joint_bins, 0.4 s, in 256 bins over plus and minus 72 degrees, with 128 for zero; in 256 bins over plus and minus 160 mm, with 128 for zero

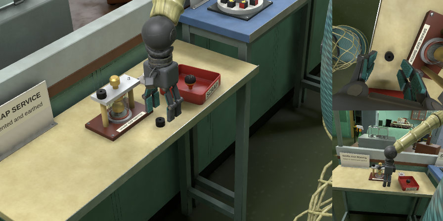R joints 113 13 50 113 100 50 13, 598 71 47, 1 1 -100, 97 -23 1, 64. Torso joints 678. Base. Camera 11 1174 918, 38 -72 -58, -90 -43 -6

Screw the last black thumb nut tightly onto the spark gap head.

128 128 128 128 128 128 128 146 128 128 128 128
